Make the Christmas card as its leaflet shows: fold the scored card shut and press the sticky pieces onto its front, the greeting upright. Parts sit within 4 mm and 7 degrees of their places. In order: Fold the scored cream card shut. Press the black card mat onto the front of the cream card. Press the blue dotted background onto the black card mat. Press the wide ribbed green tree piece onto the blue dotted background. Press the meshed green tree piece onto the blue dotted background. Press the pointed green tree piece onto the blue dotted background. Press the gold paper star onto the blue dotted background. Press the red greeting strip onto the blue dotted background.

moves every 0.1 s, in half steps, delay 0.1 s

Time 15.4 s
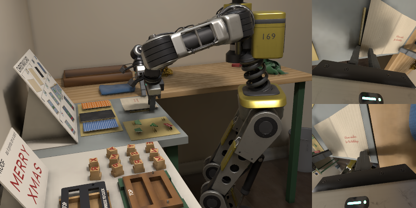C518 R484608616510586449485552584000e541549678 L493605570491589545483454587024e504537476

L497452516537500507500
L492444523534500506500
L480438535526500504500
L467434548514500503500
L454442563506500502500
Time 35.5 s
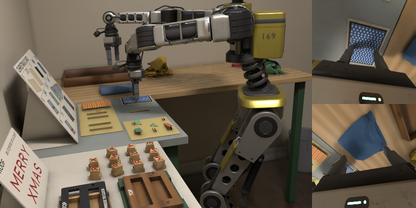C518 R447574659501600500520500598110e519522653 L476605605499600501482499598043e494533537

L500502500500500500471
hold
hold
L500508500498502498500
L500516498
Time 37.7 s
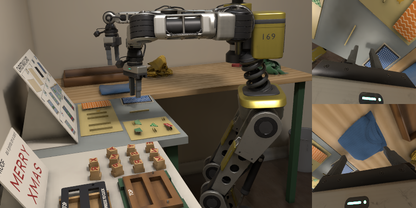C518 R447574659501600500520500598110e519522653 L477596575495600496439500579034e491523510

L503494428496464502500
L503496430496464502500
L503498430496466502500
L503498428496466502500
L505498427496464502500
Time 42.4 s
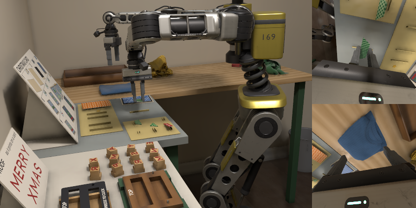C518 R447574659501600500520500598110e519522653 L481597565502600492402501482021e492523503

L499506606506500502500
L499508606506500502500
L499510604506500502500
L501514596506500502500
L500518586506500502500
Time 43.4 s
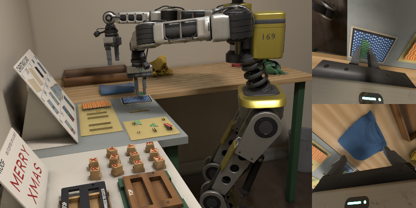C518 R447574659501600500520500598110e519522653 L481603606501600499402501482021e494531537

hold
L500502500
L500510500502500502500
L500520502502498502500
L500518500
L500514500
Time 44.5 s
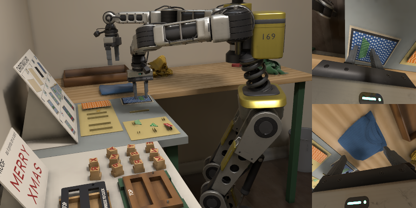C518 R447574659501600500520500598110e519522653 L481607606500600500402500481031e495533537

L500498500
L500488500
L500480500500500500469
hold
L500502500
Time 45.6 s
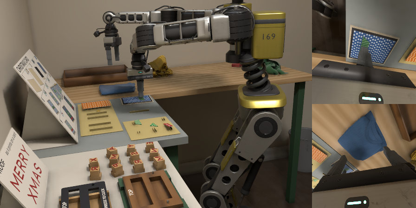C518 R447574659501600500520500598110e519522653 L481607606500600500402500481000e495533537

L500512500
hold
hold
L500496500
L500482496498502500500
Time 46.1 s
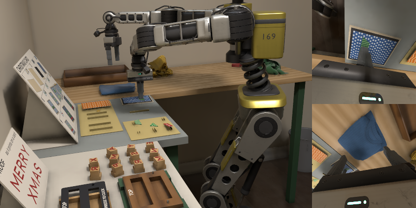C518 R447574659501600500520500598110e519522653 L481607606500600500402500481000e495534537

L501466482500508500500
L501458462500516500540
L500464446500526500540
L500476438500534500540
L500484436500538500540
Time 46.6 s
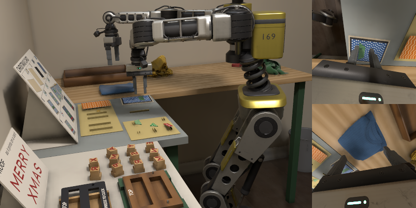C518 R447574659501600500520500598110e519522653 L481599597499600500400499496040e492528529

L500488438500538498500
L500492440498538498500
L500494440498538500500
L502496440500536500500
L502496440500536500500e506486443
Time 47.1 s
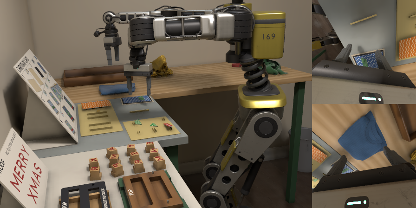C518 R447574659501600500520500598110e519522653 L481596579500600500406500534070e491525509

L500496440498538500500
L500498440498538500500
L500500438500536498500
L500500440500536498500
L500502440500538500500
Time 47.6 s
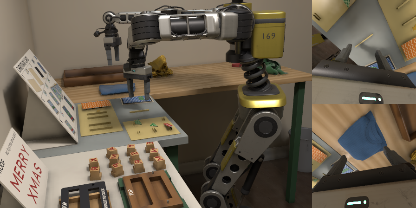C518 R447575659501600500520500598110e519522653 L481596562500600500424500565070e494523493

L500502440498538500500
L500502440498536500500
L500504440500536500500
L500506438500538500500
L500508438500538500500
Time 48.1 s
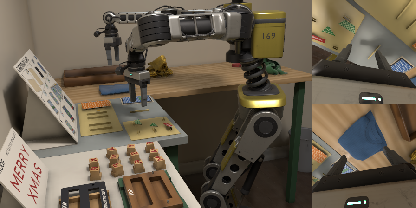C518 R447574659501600500520500598110e519522653 L481597546500600500451500587070e501523479

L500510438500536500500
L502514438498534500500
L500520448498526500500
L501520464500516500500
L501514482500508500500
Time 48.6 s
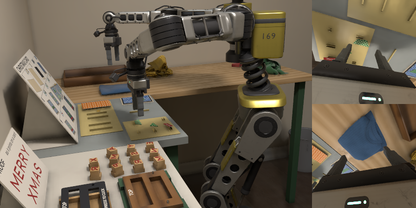C518 R447574659501600500520500598110e519522653 L481600532499600500475500597070e508524469

hold
hold
hold
L500518500500498498500e493502509
L500534502e493506509
L500534502
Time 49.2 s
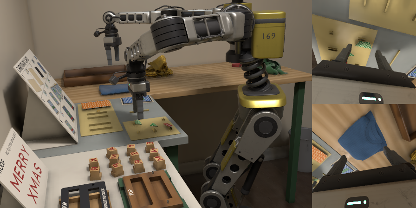C518 R447574659501600500520500598110e519522653 L481603531500600500476500597070e508525468

L500524500
L500512500
L500506500
hold
L500502500500500500481
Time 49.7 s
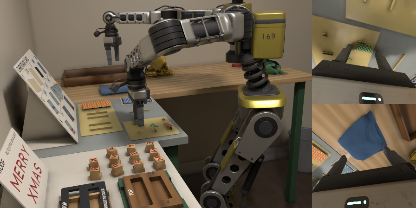C518 R447574659501600500520500598110e519522653 L481608531500600500476500597070e507527469

hold
hold
hold
L500500500500500500494
L500488500
L500476504
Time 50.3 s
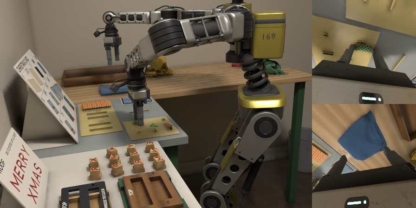C518 R447575659501600500520500598110e519522653 L481608531500600500476501597057e507527469

L499466520
L497464540
L495468569500502500500
L492474591
L493482603500502500500
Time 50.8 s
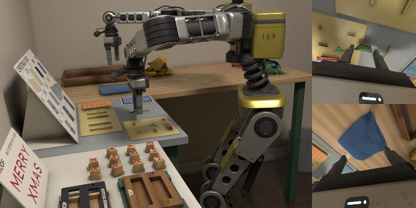C518 R447574659501600500520500598110e519522653 L481600542500600500477500597057e504524474

L493488605500502500500e457492595
L493492607
L493494607502502500500
L493498607502504500500
L493502605
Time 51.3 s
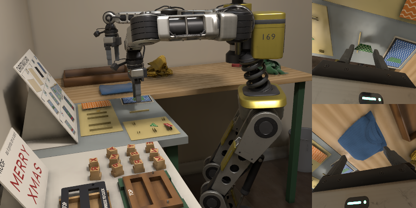C518 R447574659501600500520500598110e519522653 L479597571501600500479501598057e493523500

L493504605500504502500
L493508605
L495514597
L494518585502502500500
L494520561
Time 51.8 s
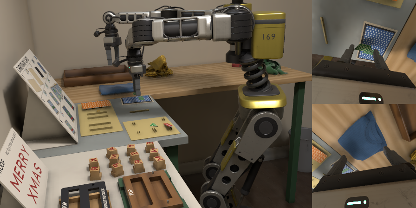C518 R447574659501600500520500598110e519522653 L477600600501600499481501598057e493529532

L496522534
L497516512
hold
hold
L500500500
hold
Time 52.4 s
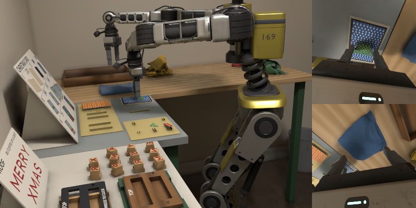C518 R447574659501600500520500598110e519522653 L477603605501600500482500598057e494531537

L500510500500502502500
L500520500
L500520502500502500500
L498514500
L500510500
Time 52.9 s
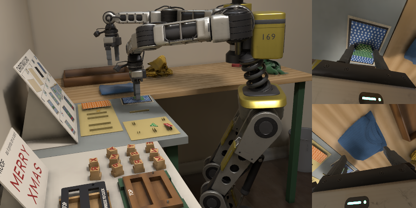C518 R447574659501600500520500598110e519522653 L477606605500600500483500599057e495533537

L500504500500500500514
L500502500500500500510
L500498500
L500490500
L500482500500500500460
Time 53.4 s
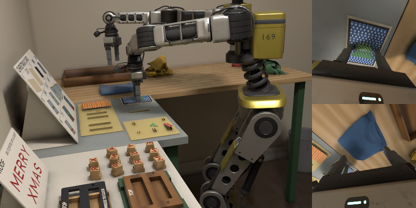C518 R447574659501600500520500598110e519522653 L477607605500600500483500599067e495533538

L494488498500500500460
L488500497500500500463
hold
hold
hold
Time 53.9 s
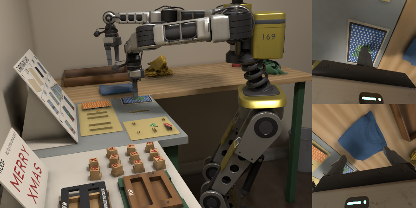C518 R447574659501600500520500598110e519522653 L475605605500600500483500599000e494533537

hold
L500508500
L500516500
L498518500
L498512500
L498512500
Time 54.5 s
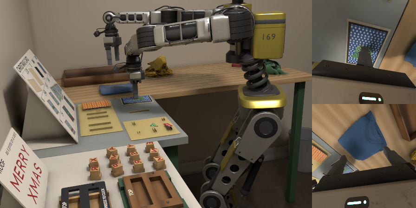C518 R447574659501600500520500598110e519522653 L475607605500600500483500599000e495534538

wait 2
L500498500
L500482496
L505466482500498500500
L509458459500496500540
L515464433500494500540
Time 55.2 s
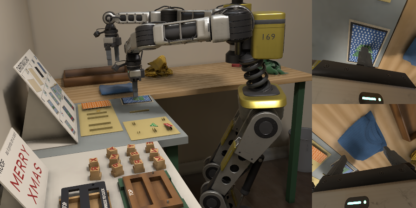C518 R447575659501600500520500598110e519522653 L476603602500600500482500598000e493530532

L520472412500492500540
L525480400500490500527e491470398
L525486398500490500500
L525490398500490498500
L525496396498490498500
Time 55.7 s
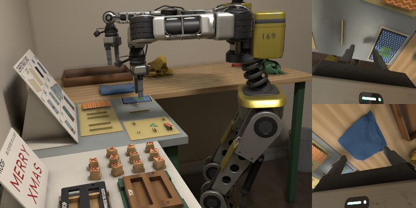C518 R447574659501600500520500598110e519522653 L482596578499600501474499597054e492523505

L525498396498490498500
L527500396500490498500
L527502396500488500500
L525504398498488500500
L525506398498490500500e556496408
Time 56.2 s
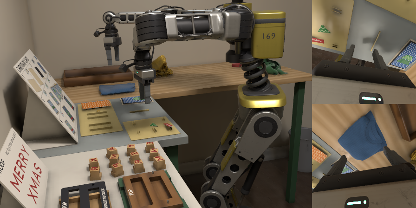C518 R447574659501600500520500598110e519522653 L488596552499600501466499594054e499522483

L525510400498490498500e562496411
L522512406500492498500
L520516418500494500500
L516520441498494500500
L509520463
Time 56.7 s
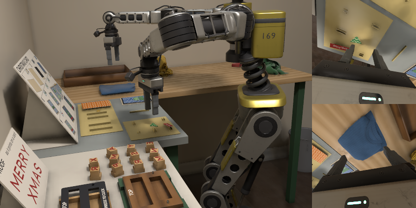C518 R447574659501600500520500598110e519522653 L495599525499600501457499590054e518523459

L503512482
hold
L500500500
hold
L500504502
L500518502
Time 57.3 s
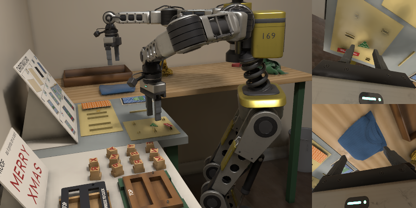C518 R447574659501600500520500598110e519522653 L495601522500600500457500590054e519524457

L500534500
L500534500
L502524500
L500514500
hold
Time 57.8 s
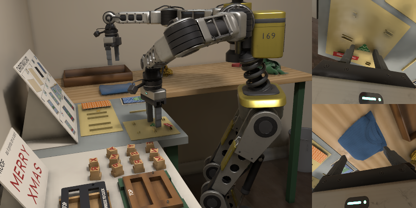C518 R447574659501600500520500598110e519522653 L496608522500600500456500590054e518527459

hold
L500502500500500500482
hold
hold
hold
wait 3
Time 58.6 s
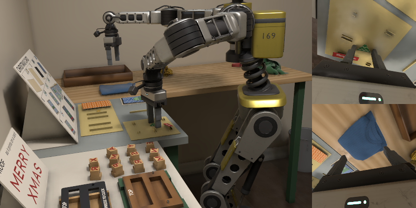C518 R447574659501600500520500598110e519522653 L496608522500600500457500590041e518527459

hold
L500500500500500500494
L500490500
L498478504
L493468521500502500500
L487464541500504498500
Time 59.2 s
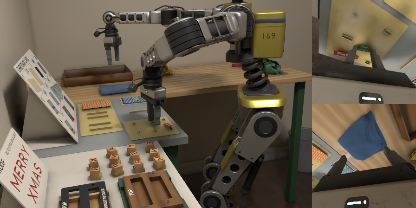C518 R447574659501600500520500598110e519522653 L495605523500600500457500590041e518526458

Re500500500 L479468568500506498500e447482552
L474476586500508500500e433484575
L471482598500508500500e434492583
L471486600502510500500e440494590
L471492600502510500500
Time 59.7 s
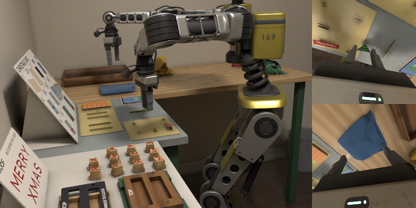C518 R447574659501600500520500598110e519522653 L488598546501600499464501593041e501522479

L471494602502510502500
L471498602500510502500
L469498600500510502500
L469500600502510500500
L469502600502510500500
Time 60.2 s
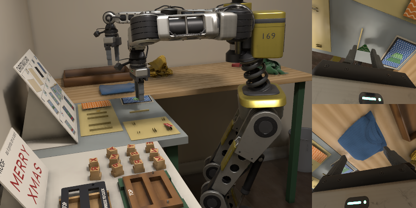C518 R447574659501600500520500598110e519522653 L481597571500600499472501596041e493523500

L469504600500510502500
L471508598500510502500
L472514592502510502500
L474518582502508502500
L480522558
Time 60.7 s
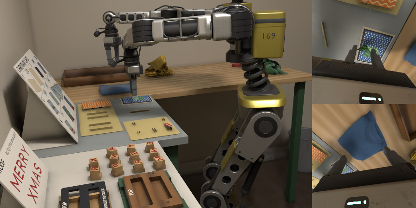C518 R447574659501600500520500598110e519522653 L473599597500600500480500598041e492528527

L488522533500502500500
L493514513500502500500
hold
hold
hold
L498512498502502500500
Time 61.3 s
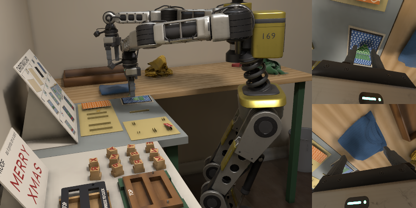C518 R447574659501600500520500598110e519522653 L471603604500600500482500598041e495531538

L498522498502502498500
L500522500
L500512502
L500506500
L500504498500500500514
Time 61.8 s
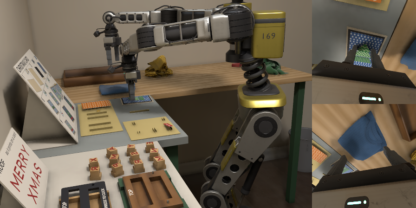C518 R447574659501600500520500598110e519522653 L471607604501600501483499599041e495534538

L500502500500500500510
hold
L500500500
L500498500
L500490500
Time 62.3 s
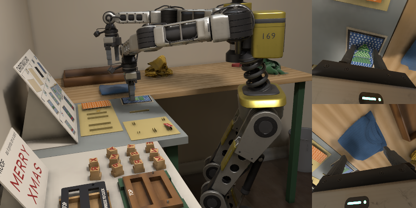C518 R447574659501600500520500598110e519522653 L471607604501600501483499599051e495534538

L500482500500500500460
L494490498500500502460
L490502497498500504479
L492506499
hold
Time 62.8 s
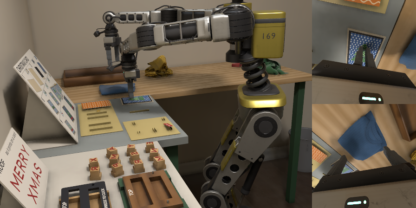C518 R447574659501600500520500598110e519522653 L470605603500600500483500599000e495533538

L498500500
hold
hold
hold
L500508500
L500514498
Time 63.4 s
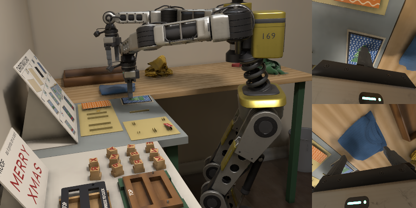C518 R447574659501600500520500598110e519522653 L469606604500600500483500599000e495533538

L500516498500500498500
L500512500
hold
hold
L500496500
